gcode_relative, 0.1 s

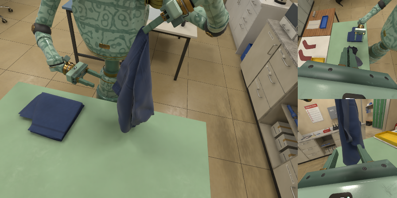R 362 26 1133, 18 98 -9, 98 -18 0, 60. L 413 242 1466, 15 -71 -69, -94 12 -33, 4. Base. Camera 982 292 1756, -68 0 -74, -15 98 14

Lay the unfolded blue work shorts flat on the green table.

T1 G91 G1 X-2.0 Y7.6 Z0.5 A-0.1 B-0.1 C-3.2 S57.0
T2 G91 G1 X0.0 Y0.0 Z0.0 A0.0 B0.0 C0.0 S5.6
